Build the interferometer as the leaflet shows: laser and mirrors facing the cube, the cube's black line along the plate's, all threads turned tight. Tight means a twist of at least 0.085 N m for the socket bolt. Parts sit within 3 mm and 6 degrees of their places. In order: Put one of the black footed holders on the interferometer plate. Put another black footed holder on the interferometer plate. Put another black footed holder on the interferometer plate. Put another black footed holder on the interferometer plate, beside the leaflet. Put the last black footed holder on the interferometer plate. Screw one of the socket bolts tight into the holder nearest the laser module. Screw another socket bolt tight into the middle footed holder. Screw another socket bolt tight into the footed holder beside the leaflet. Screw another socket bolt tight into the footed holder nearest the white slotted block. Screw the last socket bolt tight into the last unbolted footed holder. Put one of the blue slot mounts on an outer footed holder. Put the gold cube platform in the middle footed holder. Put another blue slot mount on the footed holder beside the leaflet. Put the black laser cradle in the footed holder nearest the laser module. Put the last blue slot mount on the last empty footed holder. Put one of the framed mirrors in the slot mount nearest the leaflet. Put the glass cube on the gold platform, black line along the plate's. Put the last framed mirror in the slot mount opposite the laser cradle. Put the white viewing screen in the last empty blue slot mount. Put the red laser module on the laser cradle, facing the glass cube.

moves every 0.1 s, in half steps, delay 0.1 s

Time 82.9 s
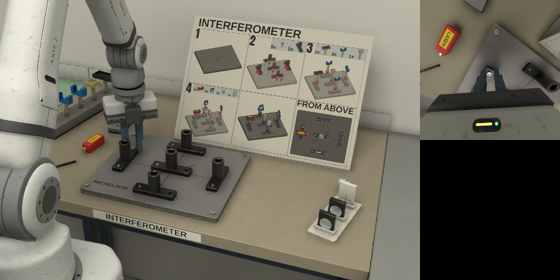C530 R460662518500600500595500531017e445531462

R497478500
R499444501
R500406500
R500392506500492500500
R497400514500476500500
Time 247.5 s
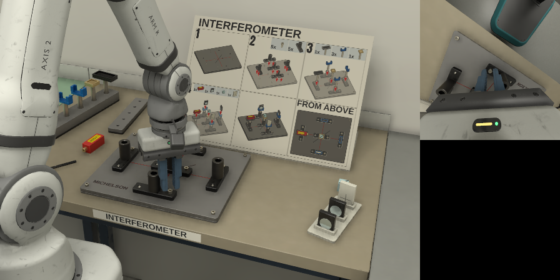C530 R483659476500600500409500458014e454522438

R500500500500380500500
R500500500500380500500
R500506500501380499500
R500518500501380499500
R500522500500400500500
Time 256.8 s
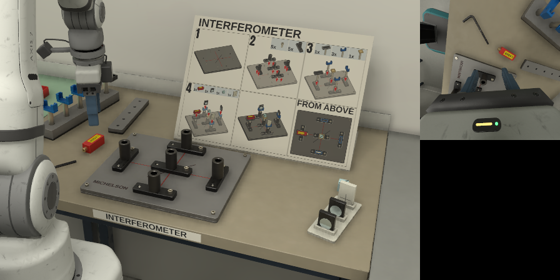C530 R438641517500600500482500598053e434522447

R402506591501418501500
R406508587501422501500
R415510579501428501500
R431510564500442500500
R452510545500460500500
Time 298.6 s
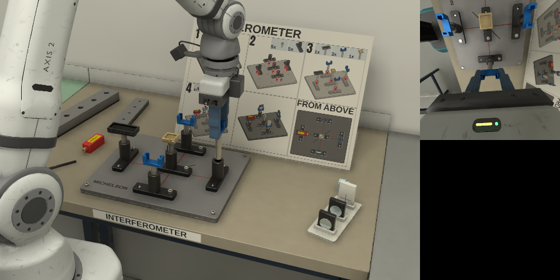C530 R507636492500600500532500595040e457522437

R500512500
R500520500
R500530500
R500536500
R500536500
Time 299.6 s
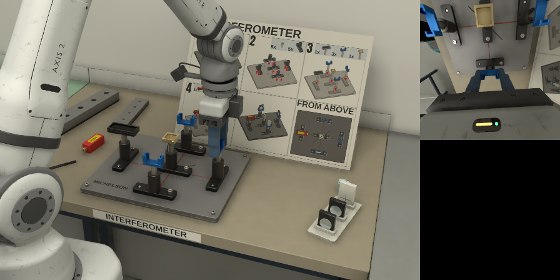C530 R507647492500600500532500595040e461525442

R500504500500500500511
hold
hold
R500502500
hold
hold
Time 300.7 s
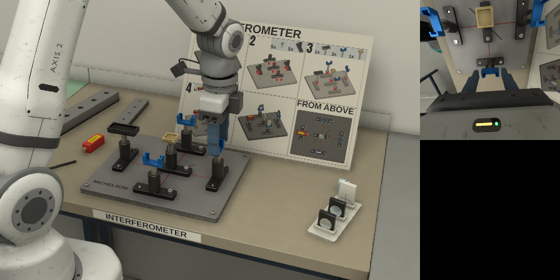C530 R507643492500600500532500595051e460524440

R517478492500490500500
R539488480500476500494
R565498467500460500500
R587510455500444500500
R601520447500432500500
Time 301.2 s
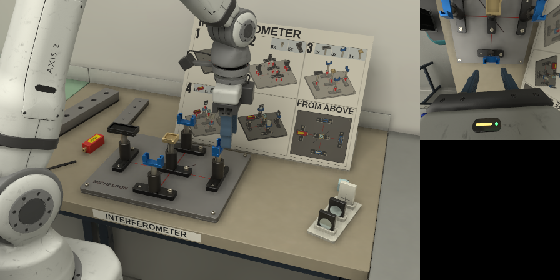C530 R514639489500600500516500599046e461523438

R610526445499428499500
R613530442499426499500
R613532442499426499500
R613534442500424500500
R607534445499428499500
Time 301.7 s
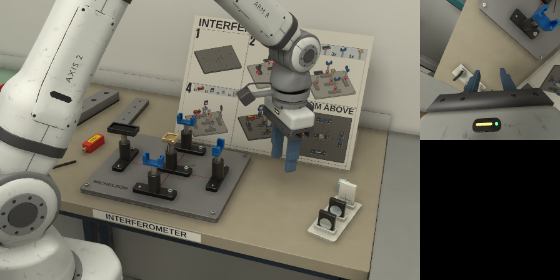C530 R541645475499600500457499590045e478530437

R598532450499434499500
R578528461500448497500
R553524472501464499500
R529518484499480499500
R512508495499492499500
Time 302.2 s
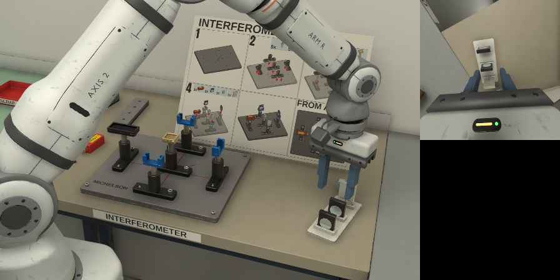C530 R563653464499600501419499558045e494540435

hold
hold
hold
R496506501500502500500
R494514500
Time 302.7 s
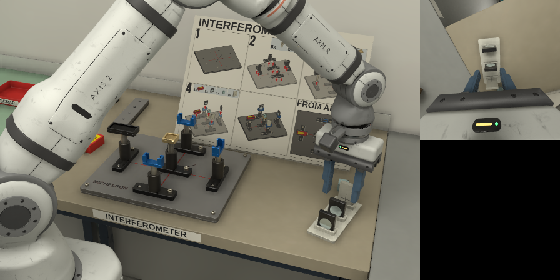C530 R564654464500600500417500555045e495541435

R494526500500502500500
R499534501
R500530500
R500520500
hold
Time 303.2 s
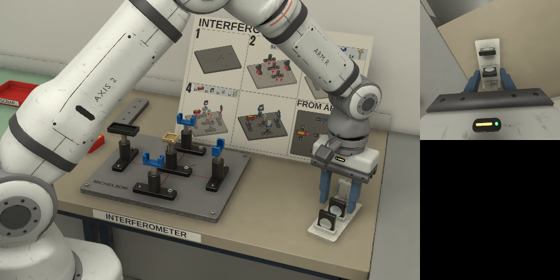C530 R564660464500600500417500556045e497543437

hold
R500500500
R500500500500500500480
hold
hold
hold
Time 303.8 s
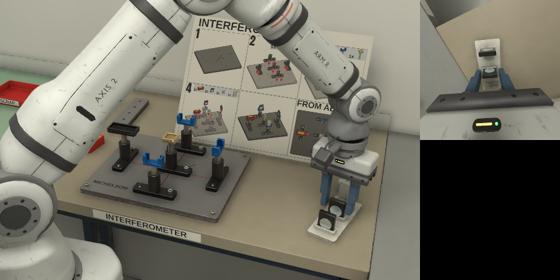C530 R564661464500600500417500556036e497544437

hold
hold
R499500499500500500492
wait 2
R500488500
R500476500
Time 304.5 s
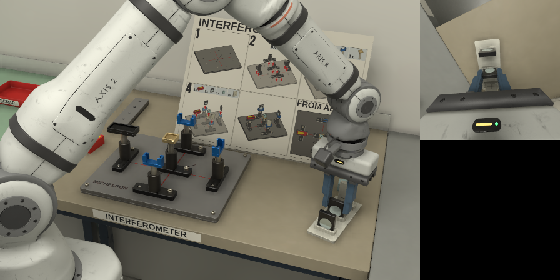C530 R564661464500600500417500556031e497544437

R497464503
R491462508
R472458523500496500500
R449456542500494500500
R423454564500492500500
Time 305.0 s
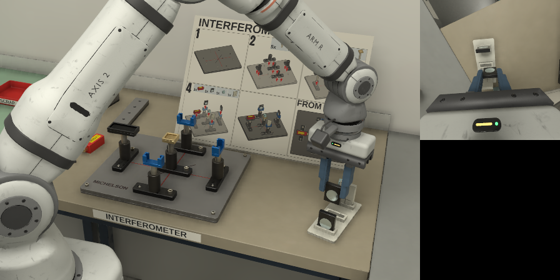C530 R560652467500600500416500555031e493540436

R404454578500490500500
R395454587501488501500
R392454586500488503500
R392458586500488503500
R392460589500488500500
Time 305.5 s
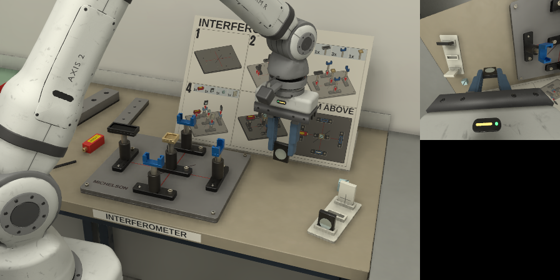C530 R535641486500600500412500547031e476530441

R392462589501488501500
R392466586501490501500
R392474586501490501500
R392482586500488500500
R398494584501488501500
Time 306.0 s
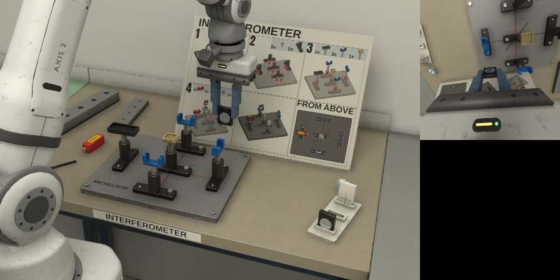C530 R508632507500600500408500538031e460526445

R409506576501490501500
R434514555501492501500
R458516537
R480512516
hold
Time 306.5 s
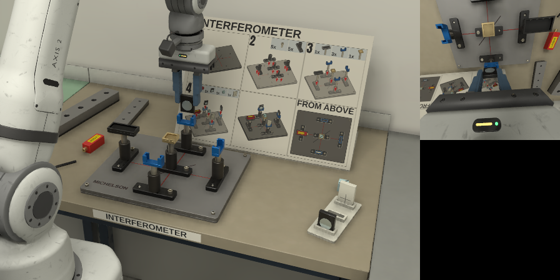C530 R490634522500600500405500532031e454527451

hold
hold
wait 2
R500502500
R503504500
R501506499
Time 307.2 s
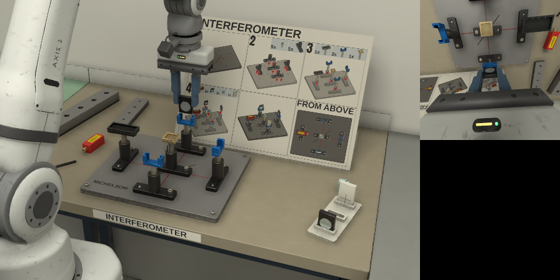C530 R490635522500600500405500532031e454527452

R500508500
R500510500
R500512500
R500514500
R500516500
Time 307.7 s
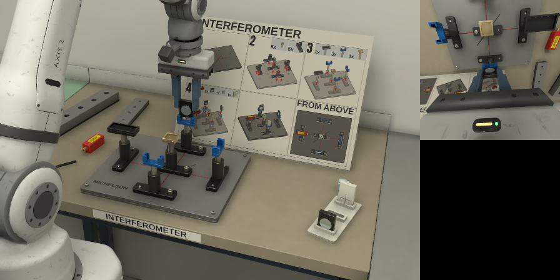C530 R490638522500600500405500532031e454528453

R500516500
R500512500
R500506500
hold
hold
R500502500500500500511
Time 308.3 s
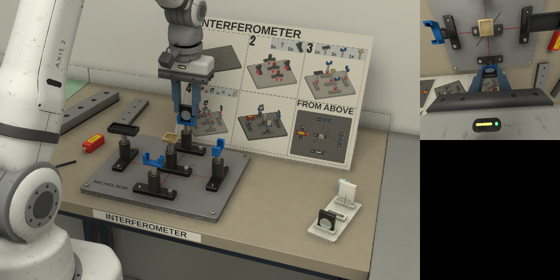C530 R490640522500600500405500532031e455529455

hold
hold
hold
R499492499
R499480499
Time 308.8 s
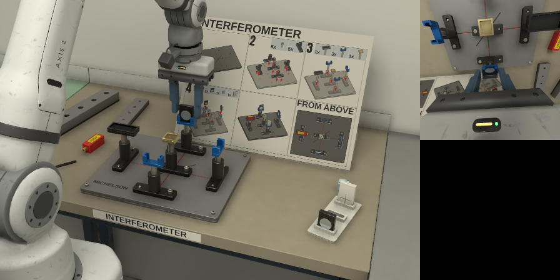C530 R490641522500600500405500532042e455529455

R500470500
R500464500
R507466496
R519470494
R540480485499500501491
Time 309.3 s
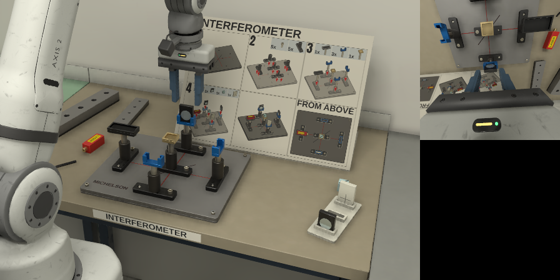C530 R490633521500600500405500532042e454527452

R566488474
R591500462
R608512455
R614524452500502497500
R616532452
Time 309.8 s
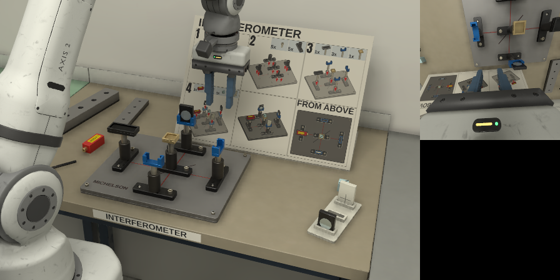C530 R511633514499600500405499532033e461528450

R615540451
R616546452500502500500
R616550452
R616552452
R615552451
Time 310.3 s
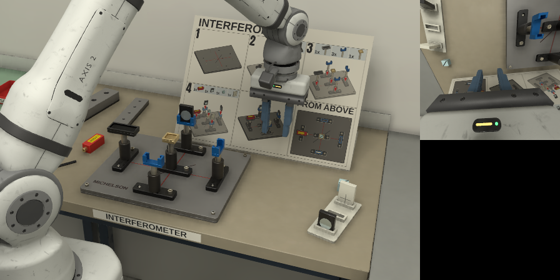C530 R540644502499600500406499533033e478536451

R615552451499502499500
R611550455
R601548459
R581540466
R555534477
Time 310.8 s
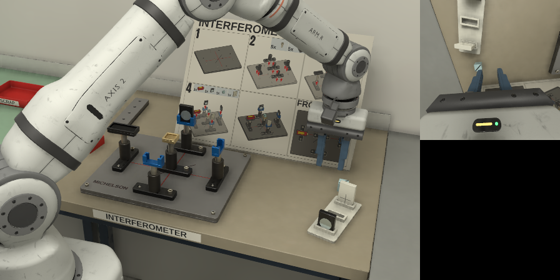C530 R567656491499600500406499534033e497551450

R529522487
R510512496
hold
hold
hold
R500504503
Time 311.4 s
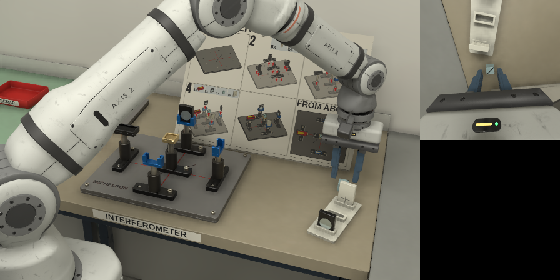C530 R573660489499600500406500534033e503556450

R500512503
R500522503
R500526500
R499524499
R499518499
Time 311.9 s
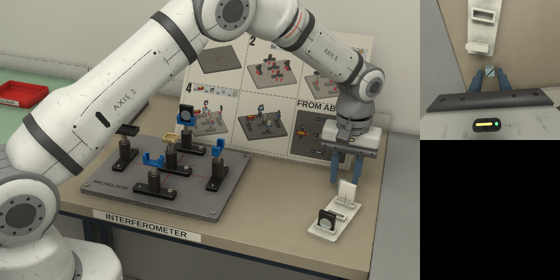C530 R573665489499600500406500534033e504558451

hold
R500502500
hold
R500500500500502500480
hold
hold
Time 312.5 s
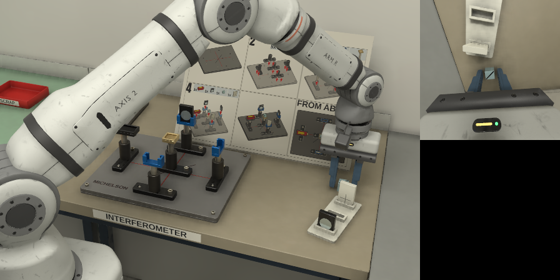C530 R573666489499600500406500535030e504559451

hold
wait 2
R500498500500498500492
hold
hold
R500500500
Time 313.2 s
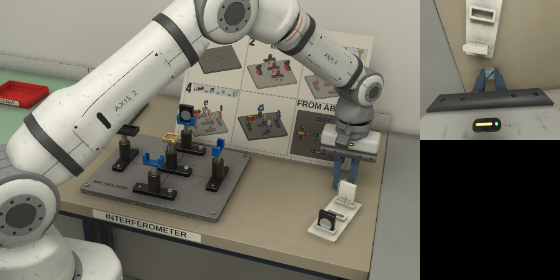C530 R573666489499600500406500534019e504559451

hold
R500498500
R497482500
R490466501
R472452505
R449448507
R422442513
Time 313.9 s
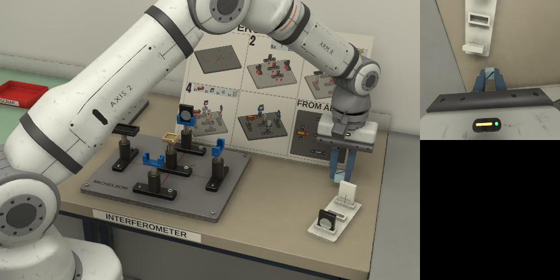C530 R569659490500600500406500534019e502555450

R400440513
R386438515
R381440515
R379444517501498501500
R379448517
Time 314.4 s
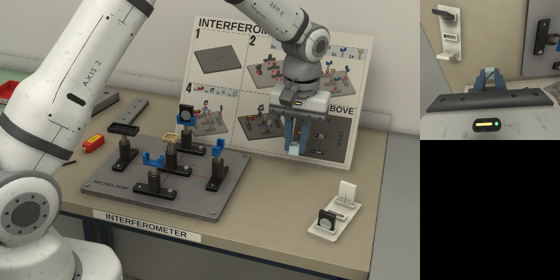C530 R543645493500600500406500534019e483537447

R380454518
R379462517
R379474517499498501500
R379484517
R379498519
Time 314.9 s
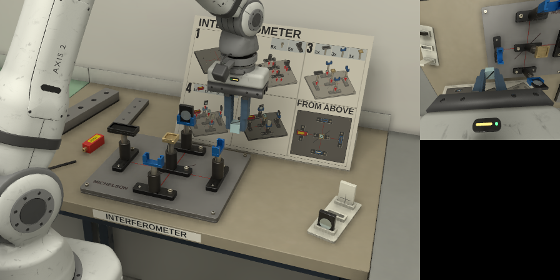C530 R513635496500600500406500533019e462525441

R380508518
R392516516
R406516513501498501500
R433518510
R457516507
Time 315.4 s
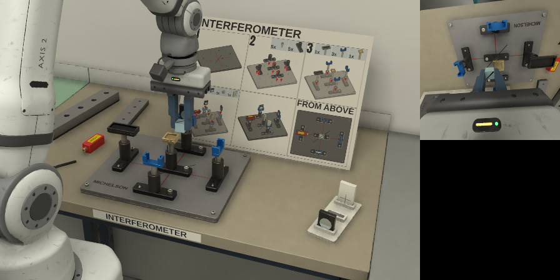C530 R486638500500600500405500532019e450521439

R481510504
hold
hold
hold
R499502499
R497504500
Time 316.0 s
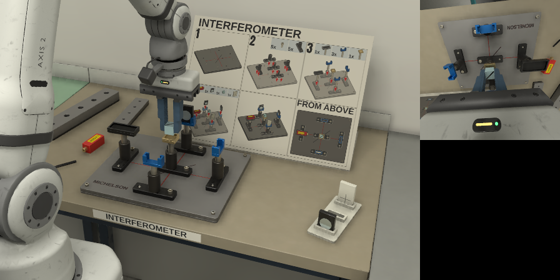C530 R482640500500600500405500532019e448521439

R497506500
R500508500
R500510500
R500510500
R500508500
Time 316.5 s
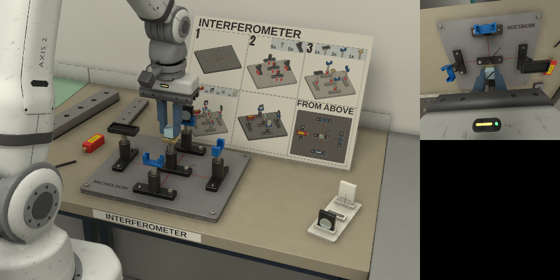C530 R482642500500600500405500532019e449521440

hold
R500502500
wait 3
R500500500500500500511
hold
hold
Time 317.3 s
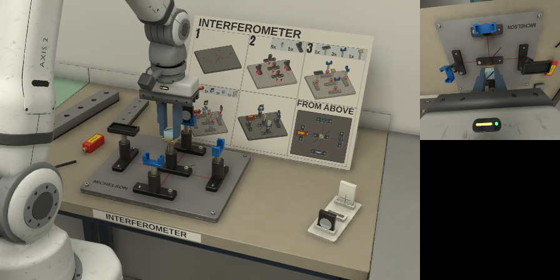C530 R482643501500600500405500532019e449521441

hold
R500490500
R500474500
R501456499
R504444496
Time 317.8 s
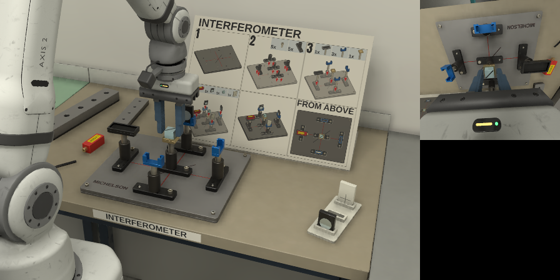C530 R482641501500600500405500532030e448521440

R519450488500502500515
R539468475500504500500
R565490459500506500500
R589506443500510500500
R604516433500512500500
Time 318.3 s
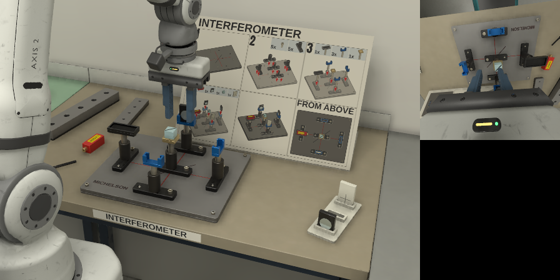C530 R489631496500600500406500534040e448519433

R610526428499512499500
R612532429499510499500
R612536429499510499500
R613540428499512499500
R612542426499512499500
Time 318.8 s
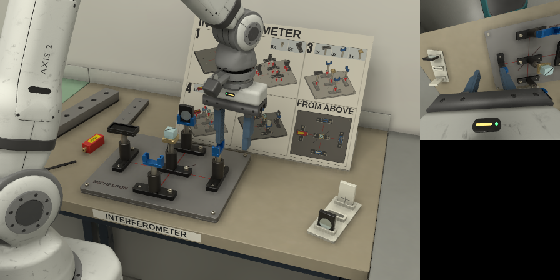C530 R516637479499600500410499543045e460522433

R612542426499512499500
R613542428499510499500
R607540431499510499500
R599540436500510500500
R580534448500508500500
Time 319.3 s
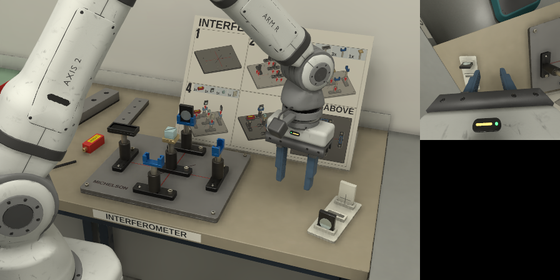C530 R544648462499600500414499552045e480530432

R557530464499506499500
R532520481
R513508493500502497500
hold
hold
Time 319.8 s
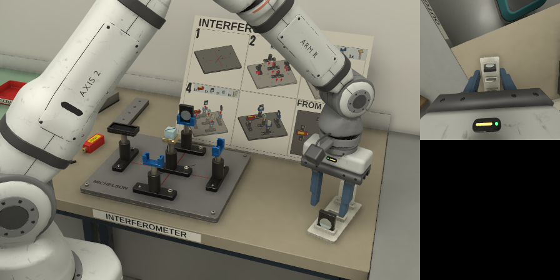C530 R557654454499600500417500556045e490536430

hold
R499506501
R499514501
R499526501
R500532500
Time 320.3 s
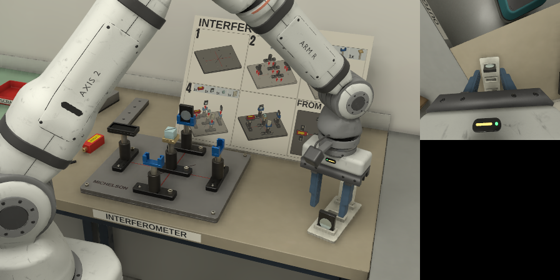C530 R557655454500600500417500556045e490536431

R499530499
R500520500
R500508500
hold
hold
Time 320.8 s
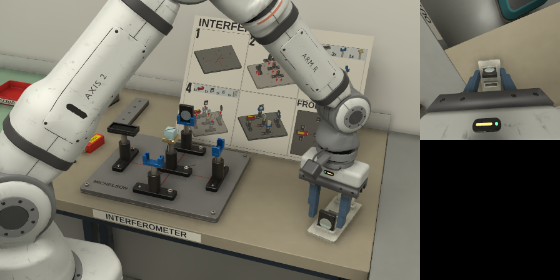C530 R557661454500600500417500556045e493539432

R500500500500500500480
hold
hold
hold
hold
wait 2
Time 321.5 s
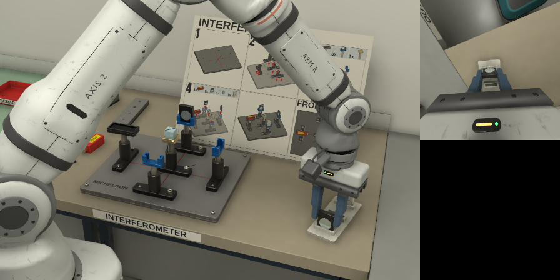C530 R557661454500600500417500556031e493539432

hold
hold
R500500500500500500492
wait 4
R500488500
R500476500
R496462501500502500500
R491456505500506500500
R474452522500520500500
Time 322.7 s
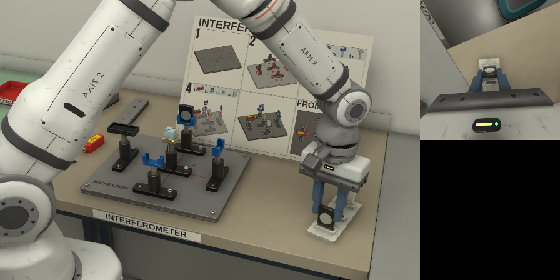C530 R557657454500600500417500556031e491537431

R453450538500536500500
R426448558500556500500
R408448571501568501500
R398450581501576501500
R395452584501580501500
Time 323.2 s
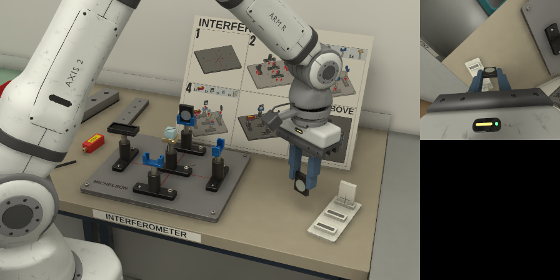C530 R543644465500600500442500582031e477529432

R394456582500580503500
R395462581500578503500
R402474577501574501500
R412486570501568501500
R436498551501550501500
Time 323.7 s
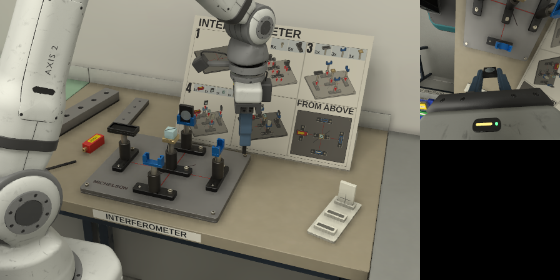C530 R517634484500600499506501600031e460522435

R459508532501532501500
R481508515501516501500
hold
hold
hold
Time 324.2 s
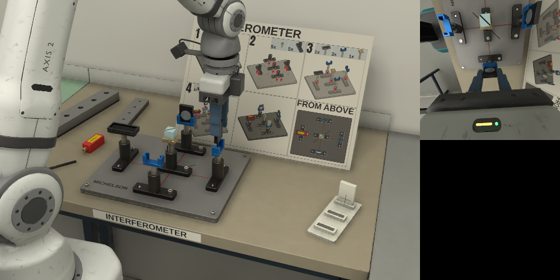C530 R507635492499600500532500595031e456522437

R500500500
hold
R500502500
R500504500
R500508500
R500508500
R501510499
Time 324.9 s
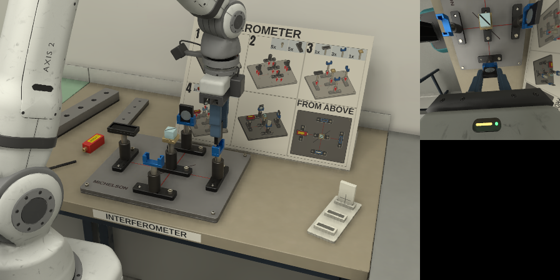C530 R507636492499600500532500595031e457522437

R501510499
R500514500
R500516500
R500516500
R500514500
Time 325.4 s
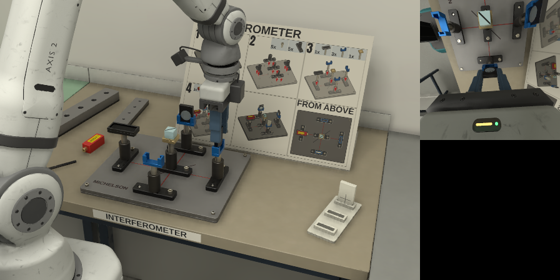C530 R507639492499600500532500595031e458523438

hold
hold
R500504500500500500511
hold
hold
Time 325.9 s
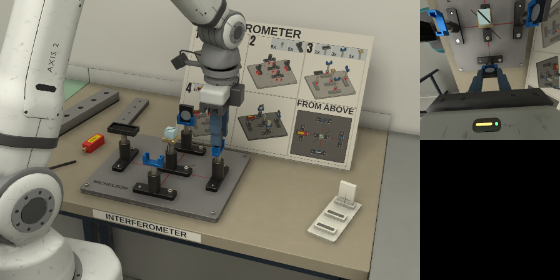C530 R507640492500600500532500595031e459523439

hold
R500496500
R500482500
R500470500
R500464500
